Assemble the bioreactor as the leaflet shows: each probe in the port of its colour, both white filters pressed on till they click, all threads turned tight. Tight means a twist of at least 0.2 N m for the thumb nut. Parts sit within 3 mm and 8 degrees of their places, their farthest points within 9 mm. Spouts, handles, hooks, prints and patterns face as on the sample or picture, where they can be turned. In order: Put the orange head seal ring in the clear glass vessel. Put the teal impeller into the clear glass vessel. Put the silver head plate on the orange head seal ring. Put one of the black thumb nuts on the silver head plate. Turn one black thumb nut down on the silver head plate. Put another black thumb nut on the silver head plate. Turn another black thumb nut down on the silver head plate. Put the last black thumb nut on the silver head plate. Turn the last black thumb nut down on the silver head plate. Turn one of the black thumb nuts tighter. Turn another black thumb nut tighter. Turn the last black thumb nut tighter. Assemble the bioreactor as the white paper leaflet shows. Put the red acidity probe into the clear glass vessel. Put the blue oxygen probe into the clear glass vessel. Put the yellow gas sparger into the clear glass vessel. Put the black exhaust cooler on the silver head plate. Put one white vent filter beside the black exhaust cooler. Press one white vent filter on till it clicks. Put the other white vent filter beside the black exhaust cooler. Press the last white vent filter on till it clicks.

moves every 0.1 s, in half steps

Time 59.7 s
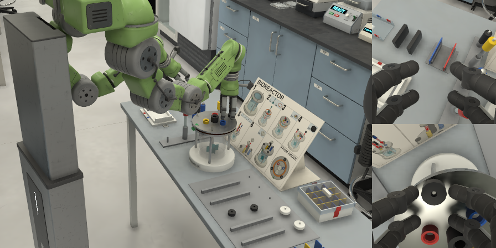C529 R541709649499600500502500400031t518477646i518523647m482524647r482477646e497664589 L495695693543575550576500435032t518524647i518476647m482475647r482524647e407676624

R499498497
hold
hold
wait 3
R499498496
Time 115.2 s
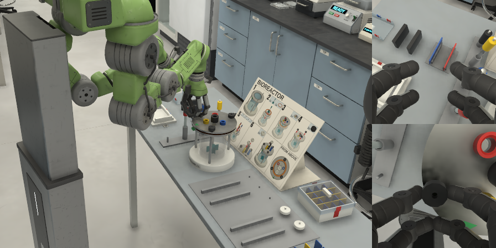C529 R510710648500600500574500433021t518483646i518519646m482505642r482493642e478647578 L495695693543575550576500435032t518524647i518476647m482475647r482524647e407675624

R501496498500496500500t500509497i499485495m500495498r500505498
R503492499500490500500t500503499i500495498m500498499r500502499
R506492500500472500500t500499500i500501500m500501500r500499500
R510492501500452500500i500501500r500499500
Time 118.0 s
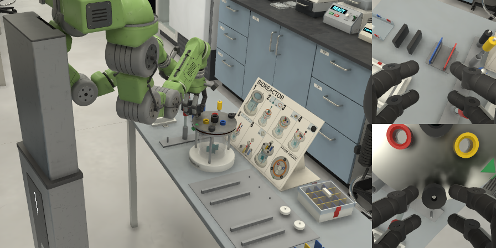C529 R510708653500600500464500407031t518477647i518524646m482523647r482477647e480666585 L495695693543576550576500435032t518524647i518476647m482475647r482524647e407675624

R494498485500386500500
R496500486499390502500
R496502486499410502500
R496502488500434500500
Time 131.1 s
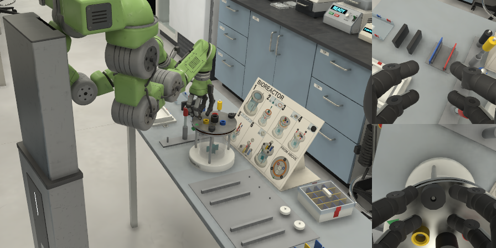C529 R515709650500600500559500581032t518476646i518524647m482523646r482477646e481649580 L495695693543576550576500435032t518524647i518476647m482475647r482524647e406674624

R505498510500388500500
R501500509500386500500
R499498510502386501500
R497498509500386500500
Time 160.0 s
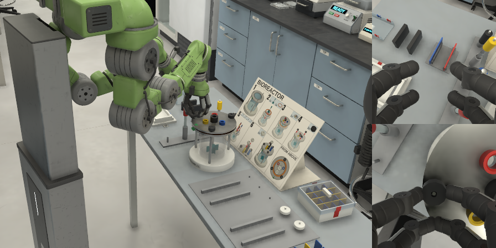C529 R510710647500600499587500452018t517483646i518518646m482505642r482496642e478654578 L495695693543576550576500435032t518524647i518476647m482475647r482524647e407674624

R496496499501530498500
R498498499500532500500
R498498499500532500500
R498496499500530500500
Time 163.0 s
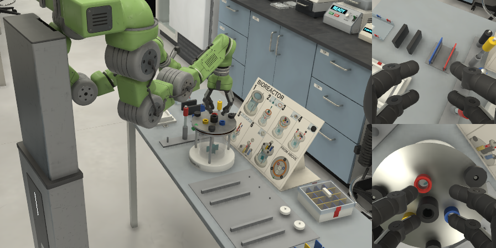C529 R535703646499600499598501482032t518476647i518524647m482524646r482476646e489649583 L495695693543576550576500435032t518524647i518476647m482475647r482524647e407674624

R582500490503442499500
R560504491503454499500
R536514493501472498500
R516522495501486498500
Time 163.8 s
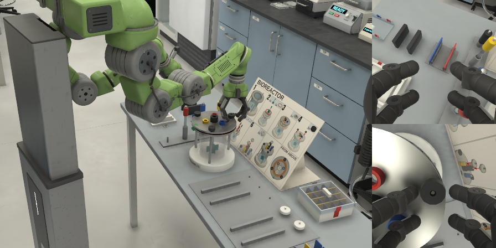C529 R547709645500600500599500512032t518476647i518524647m482524646r482476646e498652585 L495695693543575550576500435032t518524647i518476647m482475647r482524647e406674624

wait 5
R496498499
hold
hold
hold
R501500498t500506500i500494500m500495500r500505500
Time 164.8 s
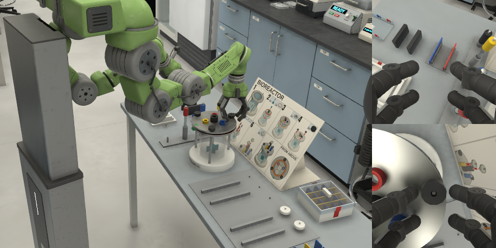C529 R546709645500600500599500512032t518476647i518524647m482524646r482476646e497652585 L495695693543575550576500435032t518524647i518476647m482475647r482524647e406674624

R501500496t500512500i500489500m500489500r500511500
Rt500504500i500497500m500497500r500503500
Rt500511495i500484494m500485494r500515494
Rt500528484i500462477m500465478r500535478
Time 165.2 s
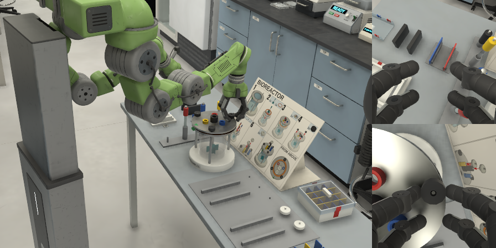C529 R547709645500600500599500512022t518481647i518519647m482515645r482485645e498652585 L495695693543575550576500435032t518524647i518476647m482475647r482524647e406674624

R499498497500504500500t500541471i500447456m500451459r500549459
R499498497500510500500t500542470i500447454m500461465r500539465
R497496497501516498500t500543469i500445452m500460465r500540465
R496496499501528498500i500445453
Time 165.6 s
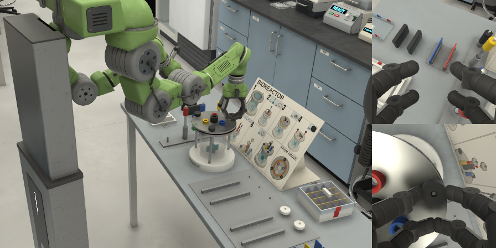C529 R546710645500600500600500506018t518483645i518518645m482504640r482496640e497652585 L495695693543576550576500435032t518524647i518476647m482475647r482524647e406674624

R496496499500536500500t501542470
R494496498500542500500
R494496498501542498500
R494496498501544498500
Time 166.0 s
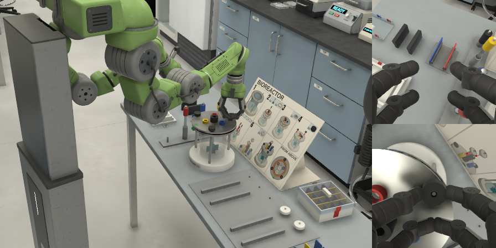C529 R545710645500600499598500479018t517483645i518518645m482504640r482496640e496651585 L495695693543576550576500435032t518524647i518476647m482475647r482524647e406674624

R496496499502542501500
R496496499502532501500
R499496497500522500500
R499496497500518500500
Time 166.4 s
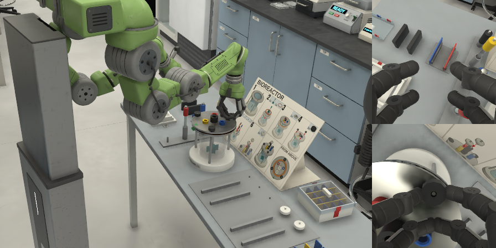C529 R544710645500600499591500459018t517483645i518517645m482504640r482496640e496650585 L495695693543575550576500435032t518524647i518476647m482475647r482524647e406674624

R499494502503518499500
R502496505501518498500
R502496505500518500500
R502494505502520501500
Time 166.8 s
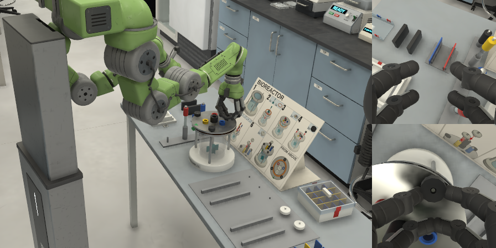C529 R543710644500600499586500449017t517484645i518517645m482504640r482496640e496649585 L495695693543575550576500435032t518524647i518476647m482475647r482524647e407674624

R502496505503522499500
R502496505501516498500
hold
hold
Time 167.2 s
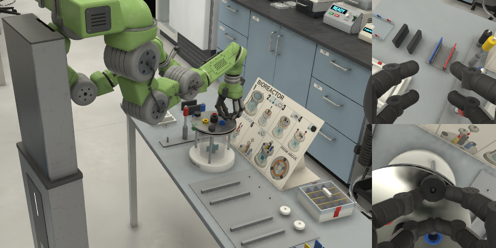C529 R543710645500600499581500441017t516484645i518517645m482504640r482496640e495649585 L495695693543575550576500435032t518524647i518476647m482475647r482524647e407674624

R504494506503514499500
R502494505503522499500
R502494507503526499500
R506494513503524499500
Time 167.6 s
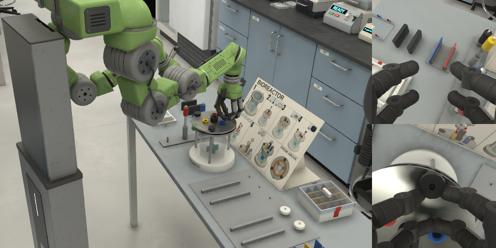C529 R542710644499600499574500432013t517485645i518514644m482504640r482496640e495648584 L495695692543575550576500435032t518524647i518476647m482475647r482524647e407674624

R508494513503524499500
R508494513503524499500e502498505
Re504500506
hold
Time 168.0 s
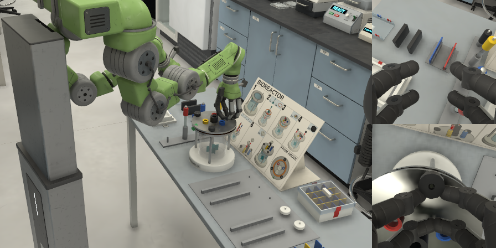C529 R541710645499600499564500423012t517485644i518513644m482504640r482496640e495648585 L494695692543575550576500435032t518524647i518476647m482475647r482524647e407675624

hold
hold
R504502501500500500500
hold
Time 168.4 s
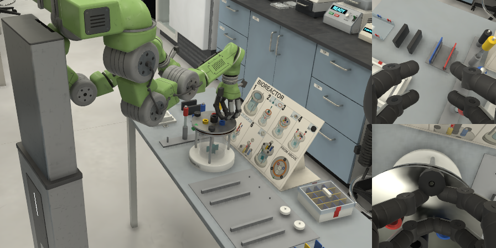C529 R540710644499600499564500423007t517488643i518511644m482504639r482495640e495648584 L495695692543575550576500435032t518524647i518476647m482475647r482524647e407675624

Rt502537473i500452457m500461466
hold
R510500508t501524486i500466478m500473482r500528481 Lt500502500i500498500m500499500r500502500
R515496512503502497500t500504498i500493498m500494498r500506498
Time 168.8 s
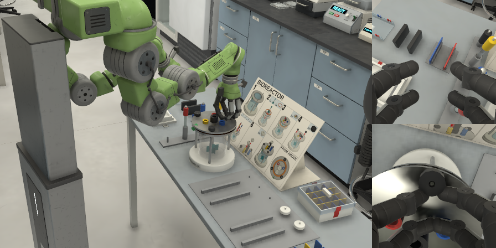C529 R540710644499600498564499423008t516488644i518512644m482504640r482495641e495648585 L495695692543575550576500435034t518525647i518475647m482475647r482525647e407675624

R516492514503504497500t500499500i500500501m500501500r500499500
Rt501499500i500500499m500502500r500499500 Lm500499500
Rt501500499i500499499m500502499r500498499
R510498508503500499500t501502498i500498498m500502499r500498499
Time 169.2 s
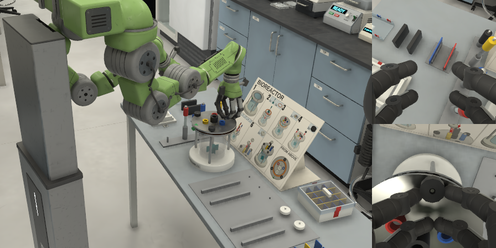C529 R542710646500600499563500422022t516480645i518518646m482507640r482492641e495648585 L495695693543575550576500435036t518526647i518474647m482474647r482526647e407675624

Rt501496499i500505499m500511502r500489502
R501496498t502487501i500513500m500520505r500480505
Rt502484501i500517500m500521505r500479505
Rt502489501i500511501m500516504r500485503
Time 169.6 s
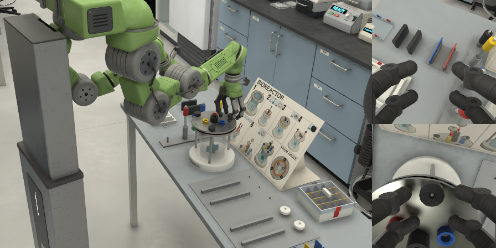C529 R543709646500600500563500422049t518467646i518531646m482526645r482473646e495648585 L495695693543576550576500435036t518526647i518474647m482474647r482526647e407675624

Rt501498501
Ri500500501m500504501
Rr500498500
Rm500501500
Rm500501500
Rr500499501
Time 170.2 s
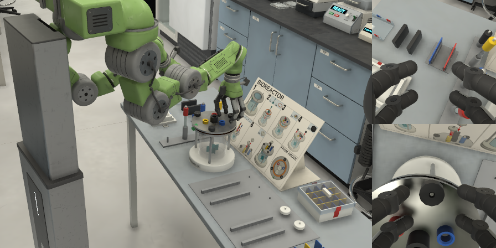C529 R543709646500600500563500422050t519467647i518533647m482532646r482468646e495648585 L495695693543576550576500435036t518526647i518474647m482474647r482526647e407675624

R497492497r500499501
R496478499r500498501e501496503
R503464492501500498500e501494498
R512452477502500494500r500499500e499494485
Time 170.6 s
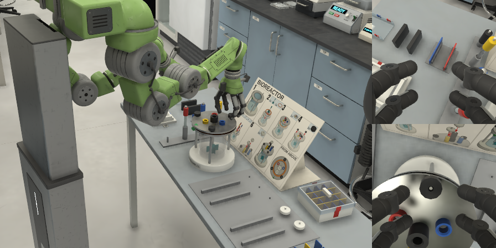C529 R543704645501600500563500422050t519467647i518533647m482532646r482466647e495647585 L495695693543576550576500435036t518526647i518474647m482474647r482526647e407675624

R525454453505502491500 L500500494
R539472429508504488500 L502506482500504500500
R550490409510504484500r500501500 L505514466499506502500
R554496404510504482500 L508522452497508501500
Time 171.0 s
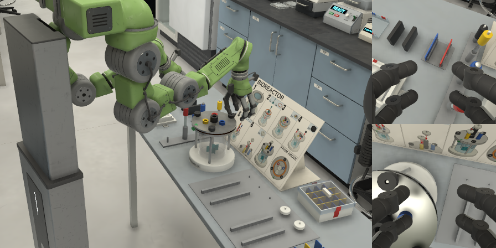C529 R553699631511599507561499421050t519467647i518533647m482532646r482467647e493650574 L496698688544576548574500432036t518526647i518474647m482474647r482526647e405675623

R554498404510506482500 L509528444497510501500
R554502404511506481500e484546442 L509530444497512501500e487500494
R552508406509506480500 L509524450497512501500
R548516404511506481500 L505520461499508502500
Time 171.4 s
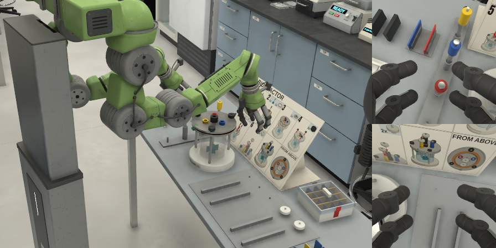C529 R565700611525596514557497418050t519467647i518533647m482533646r482467647e488659561 L498703677546577543568500427036t518526647i518474647m482474647r482526647e401676621

R545524406511506481500 L502510475499504502500
R539536406511504481500 L500506487
R536542407511504481500 L499502496498502499500
R532550407513506481500
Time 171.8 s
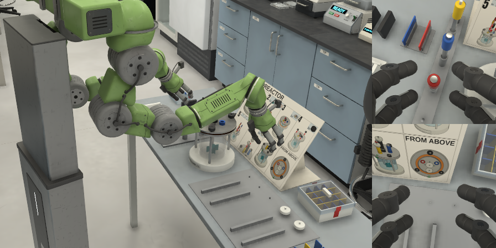C529 R574708591538590521554497416050t519467647i518533647m482533646r482467647e481667550 L499705675547578542567500426036t518526647i518474647m482474647r482526647e400676621

R531552409513506481500
R529552410511504481500
R531552411511504481500
R530552413512504483500
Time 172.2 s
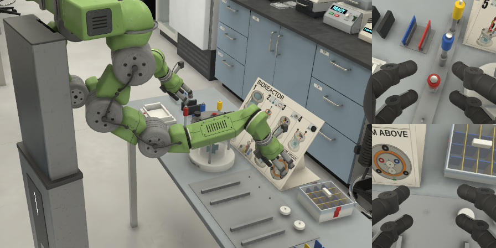C529 R581719572550582528551498414050t519467647i518533647m482533646r482467647e474675544 L499705675547578542567500426036t518526647i518474647m482474647r482526647e400676621

R528548419512504483500 L498498499
R525544428510504484500
R517538445508504488500
R509532467504502493500
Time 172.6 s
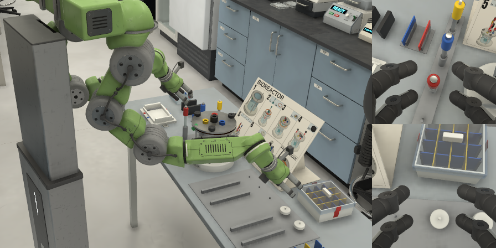C529 R586728558558575532549500413050t519467647i518533647m482533646r482467647e473679541 L499705675547578542567500426036t518526647i518474647m482474647r482526647e400676621

R503524486501502496500
R499514496
hold
hold
hold
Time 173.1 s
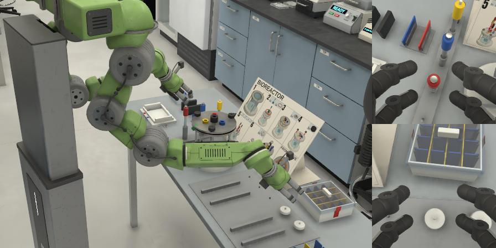C529 R587730557559574532548500412050t519467647i518533647m482533646r482467647e473680541 L499705675547578542567500426036t518526647i518474647m482474647r482526647e400676621

hold
hold
hold
L497500501
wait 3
Re500486500 L496512499e492490497
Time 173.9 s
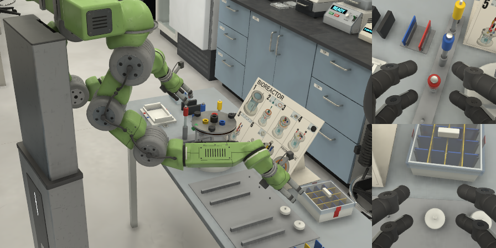C529 R587730557559574532548500412050t519467647i518533647m482533646r482467647e473680541 L499705675547578542567500426036t518526647i518474647m482474647r482526647e400676621

L496528499
L497542497
L496550499
L496550499
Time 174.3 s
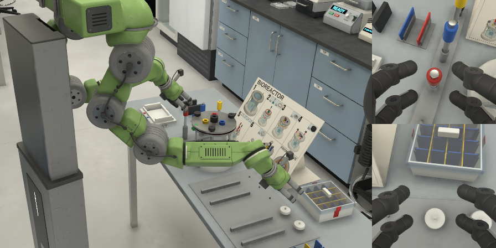C529 R587730557559574532548500412050t519467647i518533647m482533646r482467647e473678541 L498714675546578542567500426036t518526647i518474647m482474647r482526647e399676620

L496546499
L498538499
L498528499503500499500
L498516499
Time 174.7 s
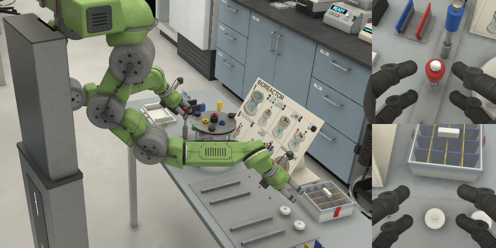C529 R587730557559574532548500412050t519467647i518533647m482533646r482467647e473678541 L498722675547577543567500426036t518526647i518474647m482474647r482526647e398678620

hold
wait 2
Lt500494500i500506500m500506500r500494500
Lt500488500i500511500m500511500r500488500
Lt500488500i500512500m500512500r500488500
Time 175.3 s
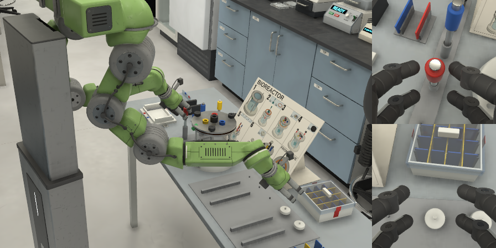C529 R587730557559574532548500412050t519467647i518533647m482533646r482467647e473678541 L498722675547577543567500426026t518520647i518479647m482479647r482521647e397678620

Lt500495498i500507498m500507498r500493498
Lt500484492i500524489m500523489r500477489
Lt500472484i500540475m500537476r500463476
Lt500465478i500547465m500540469r500459469
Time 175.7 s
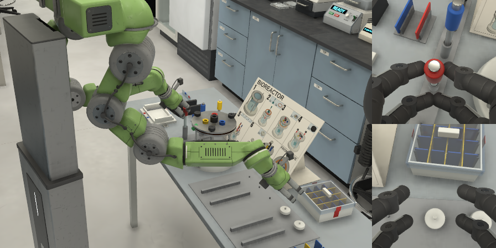C529 R587730557559574532548500412050t519467647i518533647m482533646r482467647e473678541 L498722675547577543567500426014t518515645i518485646m482495641r482505642e397678620

Lm500535473r500465473
Lt500465478i500547465r500465473
hold
Lt500466479
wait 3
L496488499
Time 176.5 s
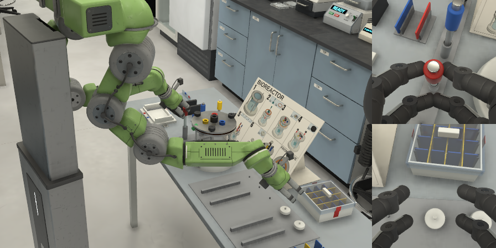C529 R587730557559574532548500412050t519467647i518533647m482533646r482467647e473678541 L498722675547577543567500426013t518514645i518485645m482495641r482504641e397678620

L496472499
L498452499
L500432500
L499420497498502499500
